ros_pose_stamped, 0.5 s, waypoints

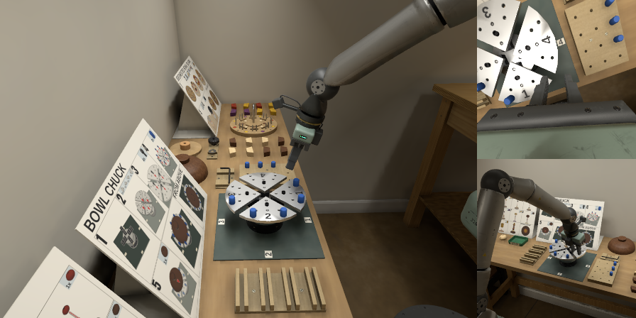R 578 -164 139, 25 -6 -96, -28 -96 -1, 28. Base. Camera 715 541 556, 1 -87 -50, -100 0 -2
pose: {position: {x: 0.5782, y: -0.1640, z: 0.1394}, orientation: {x: 0.981, y: -0.140, z: 0.132, w: 0.014}}
gripper: {position: 0.0277}
base: {forward: 0.0000, left: 0.0000, turn_left: 0.000}

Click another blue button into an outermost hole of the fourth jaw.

pose: {position: {x: 0.6037, y: -0.3341, z: 0.0617}, orientation: {x: 0.960, y: -0.247, z: 0.126, w: 0.032}}
